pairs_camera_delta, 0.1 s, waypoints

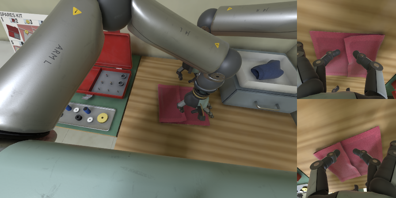R 212 -112 659, -1 52 85, 92 33 -19, 33, tips 0 -26 145, 23 102 129, 0 24 146, -23 102 130. L 190 56 557, 0 52 85, -100 -8 5, 32, tips 0 26 145, 23 -102 129, 0 -24 147, -23 -103 129. Base. Camera 586, 0 -53 -85

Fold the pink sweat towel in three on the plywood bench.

R: position x=+2 y=-3 z=+1 rotation rx=-0.6 ry=+10.6 rz=+17.3 grip=+1 thumb thumb_x=+0 thumb_y=+0 thumb_z=+0 index index_x=+0 index_y=+0 index_z=+0 middle middle_x=+0 middle_y=+1 middle_z=+1 ring ring_x=+0 ring_y=+0 ring_z=-1 | L: position x=+4 y=+0 z=-1 rotation rx=-0.4 ry=-0.6 rz=-0.7 grip=-1 thumb thumb_x=+0 thumb_y=+0 thumb_z=+0 index index_x=+0 index_y=+1 index_z=+1 middle middle_x=+0 middle_y=-1 middle_z=+0 ring ring_x=+0 ring_y=+0 ring_z=+1 | base forward=+0 left=+0 turn_left=+0.0
